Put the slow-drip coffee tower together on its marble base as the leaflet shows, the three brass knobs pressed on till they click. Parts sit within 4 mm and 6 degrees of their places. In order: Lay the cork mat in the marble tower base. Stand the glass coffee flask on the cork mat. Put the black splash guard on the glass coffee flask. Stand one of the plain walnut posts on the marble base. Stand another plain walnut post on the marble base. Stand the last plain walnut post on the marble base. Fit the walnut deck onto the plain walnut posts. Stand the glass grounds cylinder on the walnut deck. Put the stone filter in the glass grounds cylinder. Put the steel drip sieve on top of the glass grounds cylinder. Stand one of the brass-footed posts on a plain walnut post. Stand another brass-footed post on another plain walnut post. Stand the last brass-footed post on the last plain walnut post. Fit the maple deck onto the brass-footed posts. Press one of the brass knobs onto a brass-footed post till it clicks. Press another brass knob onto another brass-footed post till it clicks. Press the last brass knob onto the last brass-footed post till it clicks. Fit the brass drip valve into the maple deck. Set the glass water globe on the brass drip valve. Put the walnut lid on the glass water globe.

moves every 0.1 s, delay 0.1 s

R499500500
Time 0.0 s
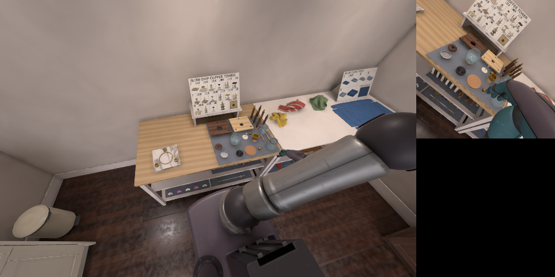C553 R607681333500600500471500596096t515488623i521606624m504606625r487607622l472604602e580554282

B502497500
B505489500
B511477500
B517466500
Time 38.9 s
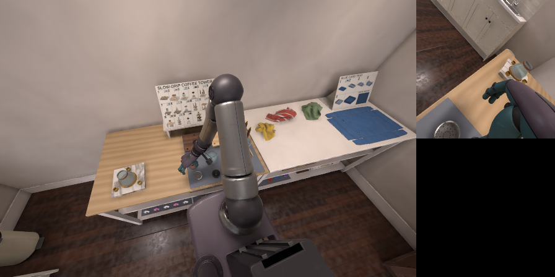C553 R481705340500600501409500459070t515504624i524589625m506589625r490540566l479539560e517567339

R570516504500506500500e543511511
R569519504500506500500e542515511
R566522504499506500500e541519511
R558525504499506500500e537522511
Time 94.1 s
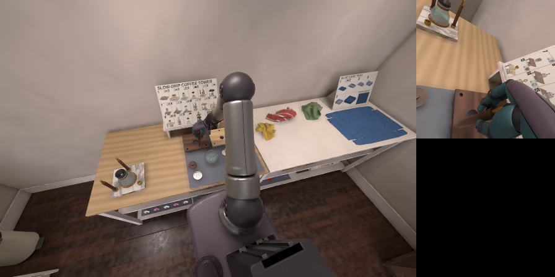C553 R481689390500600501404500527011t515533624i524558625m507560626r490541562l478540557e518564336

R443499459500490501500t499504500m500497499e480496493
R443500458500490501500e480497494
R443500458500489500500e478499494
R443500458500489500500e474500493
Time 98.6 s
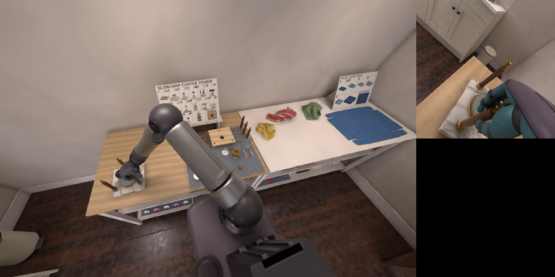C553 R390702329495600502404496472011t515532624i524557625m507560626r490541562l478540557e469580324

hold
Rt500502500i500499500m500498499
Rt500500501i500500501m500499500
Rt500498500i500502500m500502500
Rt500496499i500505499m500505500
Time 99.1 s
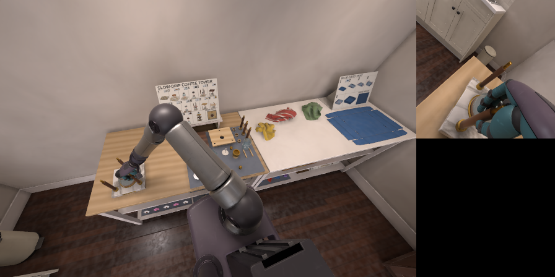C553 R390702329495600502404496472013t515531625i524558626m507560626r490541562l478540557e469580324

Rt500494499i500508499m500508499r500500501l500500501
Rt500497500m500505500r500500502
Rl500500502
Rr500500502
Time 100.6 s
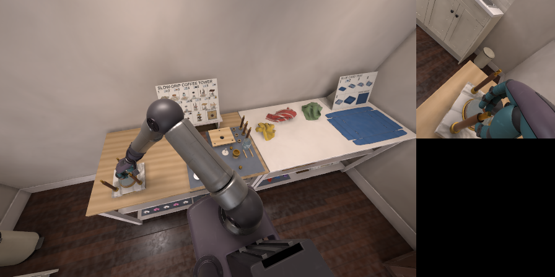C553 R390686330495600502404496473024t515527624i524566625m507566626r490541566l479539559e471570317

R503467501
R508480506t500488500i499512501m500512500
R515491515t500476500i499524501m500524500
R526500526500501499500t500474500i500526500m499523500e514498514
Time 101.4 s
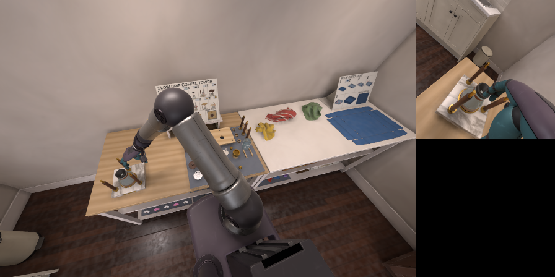C553 R405682344496600502404497474082t515498625i524595625m506595625r490541566l479539559e480565321

R548517549e520512528
R548518549500502499500e521514529
R548519549
R548520549500501499500
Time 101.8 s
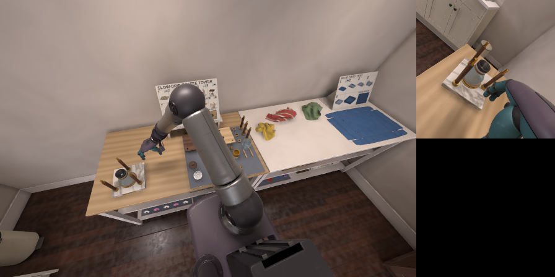C553 R421688360497600502403498476082t515498625i524595625m506596625r490541566l479539559e488569330

R548521548499501499500
R548522549499502499500
R548523548
R548525548500502499500e519529527
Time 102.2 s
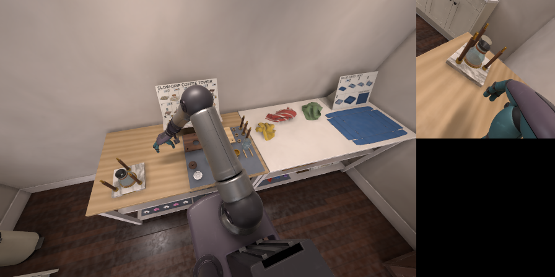C553 R437696376498600501403498477082t515498625i524595625m506596625r490541566l479539559e493576338

R547526547e520532527
R546527547500502499500e519535526
R545529546e518539525
R542532543500501499500e516542523
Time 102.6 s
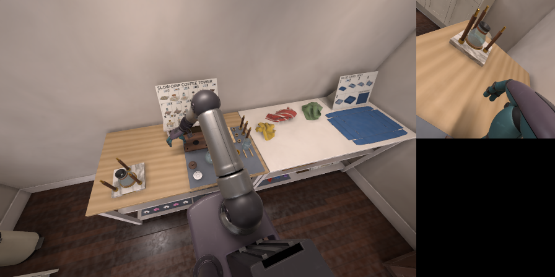C553 R455706394499600500402499479082t515498625i524595625m506596625r490541566l479539559e500587347

R537534537500501499500
R528532528
R517527516
R509518507
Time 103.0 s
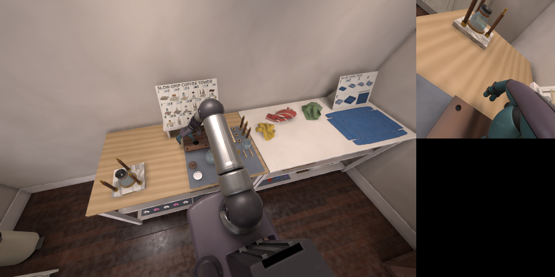C553 R464717402500600500402500480082t515498625i524595625m506596625r490541566l479539559e504601352

R503509502
hold
hold
R501500499
hold
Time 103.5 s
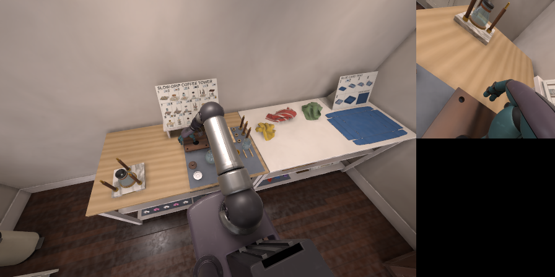C553 R464719403500600500402500480082t515498625i524595625m506596625r490541566l479539559e504603353

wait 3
Rt500497500i499503501m500502501r500500503l500499501
Rt500494499i498505500m499505500r499501525l501498514
Rt500491499i498505500m499508500r498527550l499510538
Rt500492499i498507499m498508500r497557549l494541546
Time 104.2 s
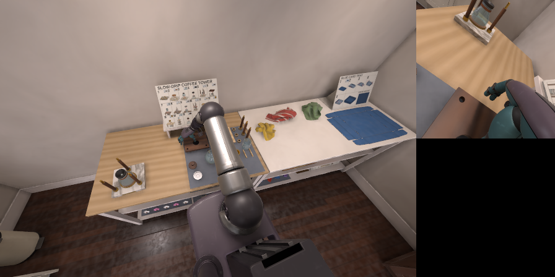C553 R464719403500600500402500480094t515492624i522601625m505601625r489543596l480537579e504603353

Rr499557527l492562527
Rr500533506l495549504
Rm500501500r500515498l499526493
Rr500509498l500510495
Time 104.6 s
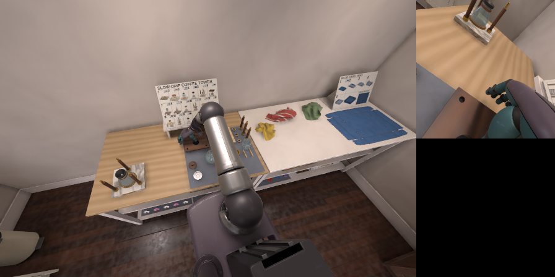C553 R464719403500600500402500480096t515488623i521604625m504606626r488601623l472600605e504603353

R501502499t500510502i500495501m500490500r500497498l500497501
R501508499i500495501m500489500r500492499l500496502
R501513500t500508501i500498500m500496500r500496500l500496502
R501516500m500498500r500497500
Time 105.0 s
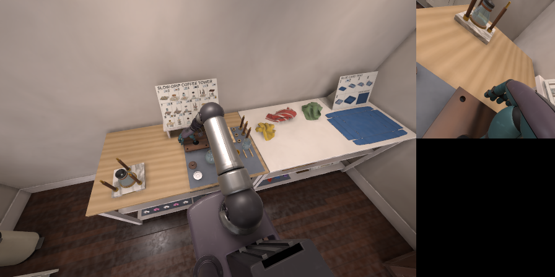C553 R464721403500600500402500480084t515497625i520595627m504597626r488598622l473596607e504605353

R501513500r500498500
R501508499t500499500i501507498m500501500
Rt500506501i500504499m500499500
Rt500501500i500504499
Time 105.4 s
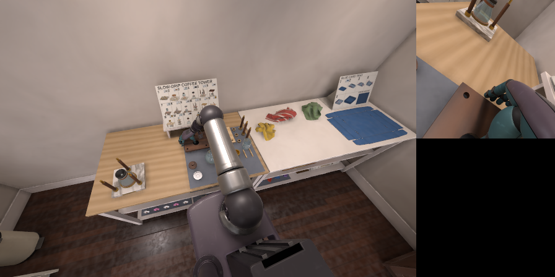C553 R464725403500600500402500480083t515499625i521597627m504597626r488596622l472595607e504608354

Rt500503500i500502499m500496500r500495500l500495502
Rt500501499m500496500
Rt500502500m500495500r500495500l500495502
Rt500503500m500495500r500495500l500495501
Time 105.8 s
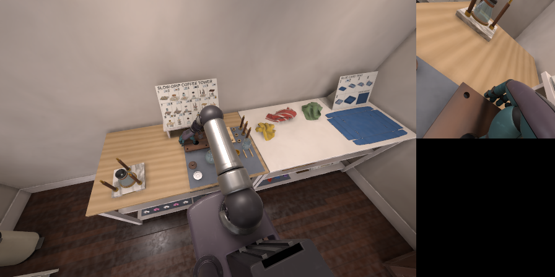C553 R464725403500600500402500480077t515502625i521595627m504592626r488591622l472590609e504608354

Rt500504500m500495500r500495500l500496500
Ri500509498m500495500r500495500l500496500
Rt500503500m500495500r500495500l500496500
Rt500503500m500495500r499500500l500495500
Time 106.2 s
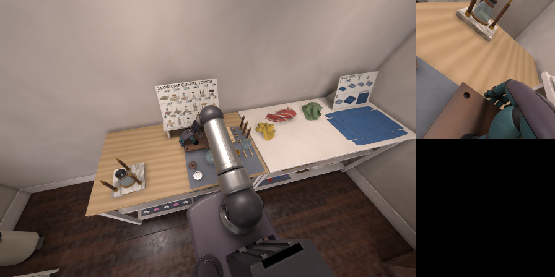C553 R464725403500600500402500480073t515505625i521600626m504586626r488586622l472584609e504608354

Rt500506500i501500500m500499499r500505500l500508499
Rt500516499i500494501m500498499
Rt501524498i500490502m500495499r500503500
Rt501520498m500492499r500498500
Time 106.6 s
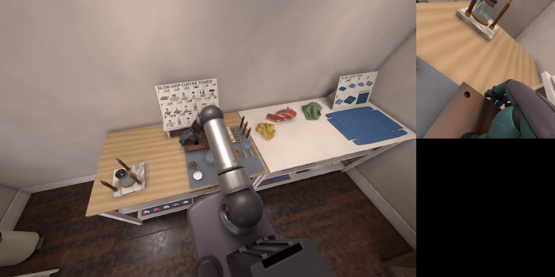C553 R464725403500600500402500480064t516511625i521592628m504588625r487589622l472592608e504608354

Rt500519497i500495500m501486498r500497500l500498501
Rm501485498r500497500
Rt500520497r500497500
Ri500498500m500488499
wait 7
R501493498
R502485496
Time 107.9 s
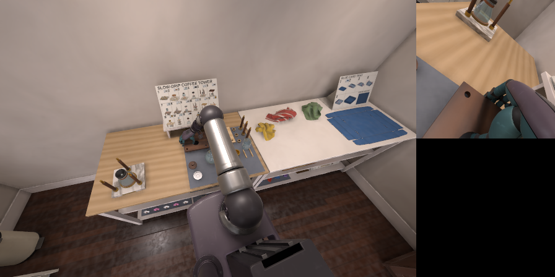C553 R464725403500600500402500480064t515510624i521591628m504587625r487588622l472590609e504608354

R503472492e504472495
R504463488
R503460487
R501463489
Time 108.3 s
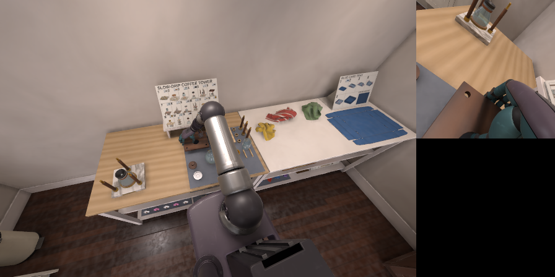C553 R465716400500600500402500480064t516510624i521591628m504587626r487588622l472590609e505597352

R492468489
R482472486
R469473478
R458473471500499499500e481474482
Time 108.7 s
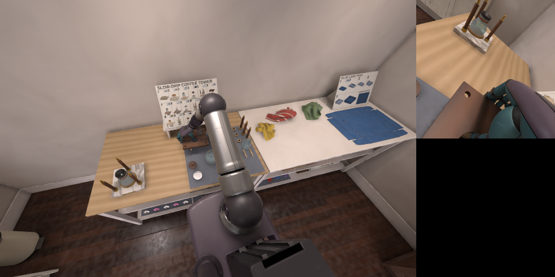C553 R461705396500600500402500480064t516510624i521591628m504587626r487588622l472590609e502587347

R450473466
R447474464501498500500t499522498i500499500r500498500
R445475463
R445477462
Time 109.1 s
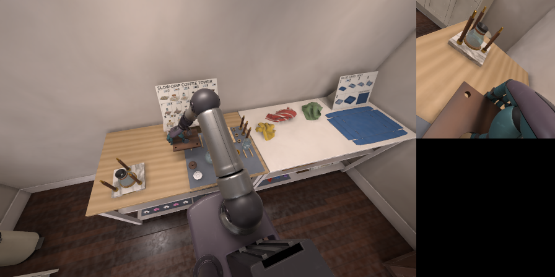C553 R442696385500600501402500478064t515510625i520591628m504587626r487588622l472590609e495579341

R445478462501499500500
R444479462e474488477
R444480462
R444481463500499500500
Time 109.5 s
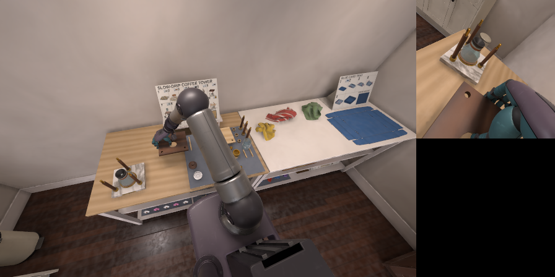C553 R425690375500600501403500478064t515510625i520591628m504587626r487588622l472590609e486574333

R444481462500498500500
R444482462501498500500
R444483461
R444484462501499500500e473502474
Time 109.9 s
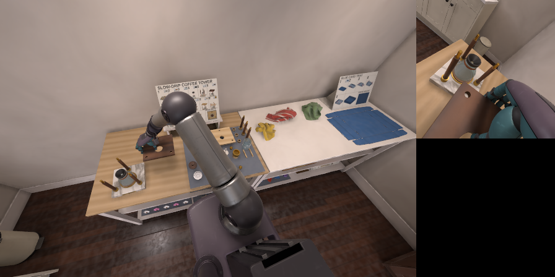C553 R403684361500600502403500476064t515510625i520591628m504587626r487588622l472590609e475573324

R444485462
R444485462501499501500
R443487461501499501500
R443488461501498501500
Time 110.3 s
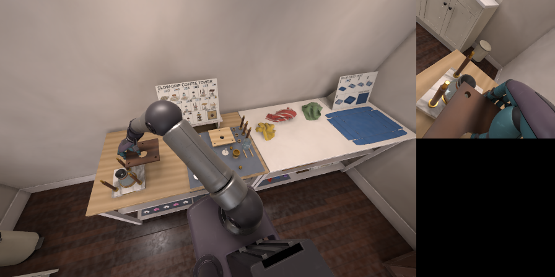C553 R386680351500600502403500475064t515510625i520591628m504587626r487588622l472590609e466575315

R443491461
R444494462e469526474
R450500465501499500500e472529478
R458505470
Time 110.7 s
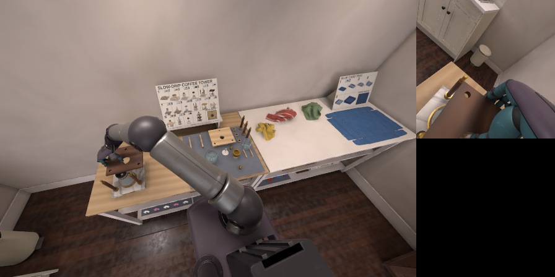C553 R366678339499600502404500473064t515510625i520591628m504587626r487588622l472590609e456582307

R472510479
R485512488
R495509496
hold
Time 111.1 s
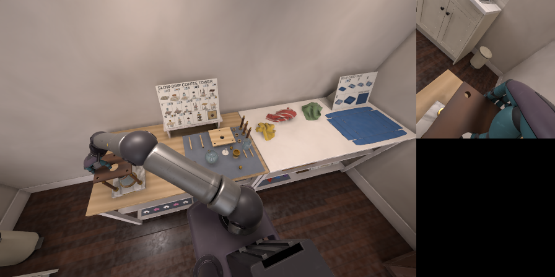C553 R356682333500600503404500473064t515510625i520591628m504587626r487588622l472590609e451589304

Rt498522497i501500500
hold
hold
R503501499500500499500
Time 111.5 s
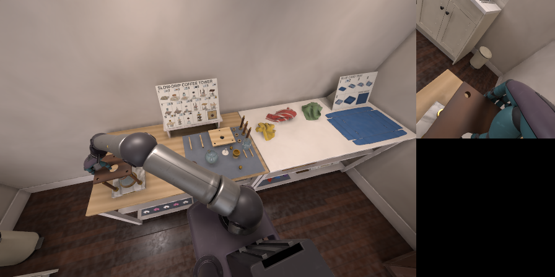C553 R356682333499600503404500473064t514510625i521591628m504588626r487588622l472590609e451590304

R503503500500500498500
R503504500
R502505499
R501506499
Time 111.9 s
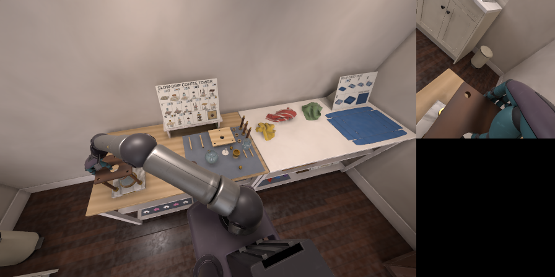C553 R356684333501600503404501473064t514510625i521591628m504588626r487588622l472590609e450591304

R501508499
R501506499
hold
hold
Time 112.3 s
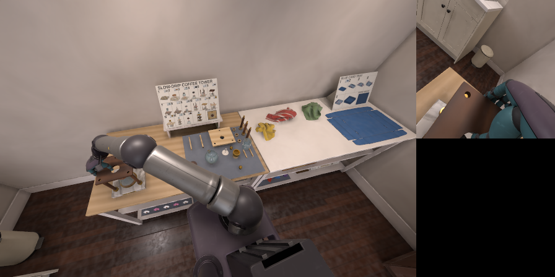C553 R356687333501600503404501473064t514510625i521591628m504588626r487588622l472590609e450593305

Rt500521497
hold
hold
R502503500
R502507500
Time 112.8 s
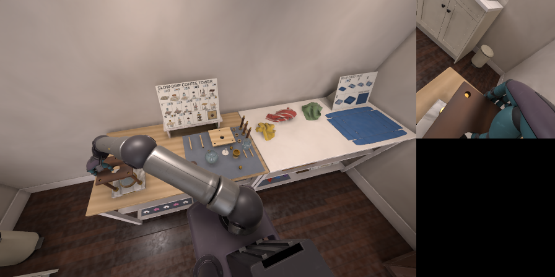C553 R356687333501600503404501473064t515510625i521591628m504588626r487588622l472590609e450593305

R502510499
R501510499
R501508499
R502507499t500516498i500499500m501490499r500498500
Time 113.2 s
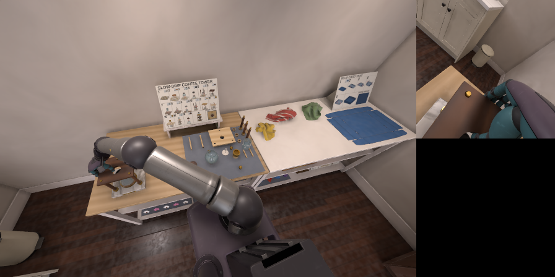C553 R356691333501600503404502473064t515511625i521591628m504588626r487588622l472590609e449595305

R502504500t500505500i499500500m500497500r500499500
Rt500499500i500501500m500501500r500501500l500501500
Rt500497500i500502500m500503500r500504500l500503499
Rm500503500
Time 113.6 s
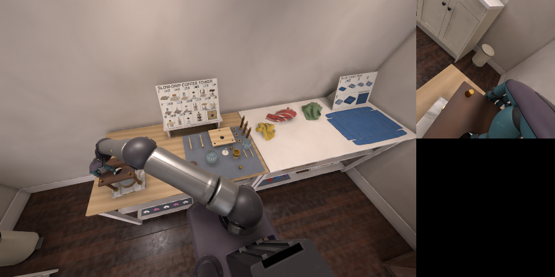C553 R356692333501600503404501473067t515508625i521592628m504589626r487589622l472590609e449596305

Rr500502500
hold
Ri501502500
hold
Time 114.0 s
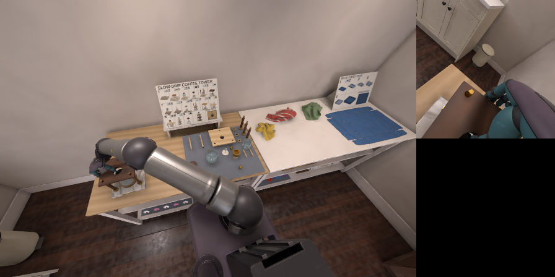C553 R356692333501600503404502473070t515507625i521592628m504591626r487592622l472593608e449596305

hold
R501498499t500494500i500505499m500502500r500502500l500502499
R501495499
R501491499i499502499
R502486499i500499499
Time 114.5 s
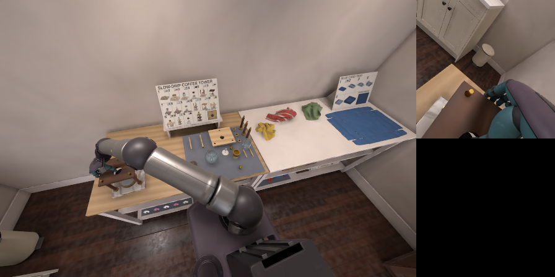C553 R356691333501600503404502473079t515501625i521597627m504593626r487594622l473592608e449596305

R502482499i500496499
R502482499i500497499
R501485499
hold
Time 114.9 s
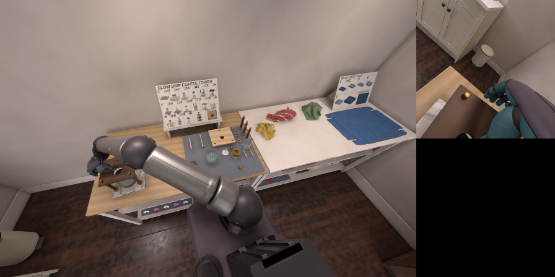C553 R356687333501600503404502473077t515501625i521593626m504593626r487594622l473592608e450592304

hold
R502498500
hold
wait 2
Ri500501500
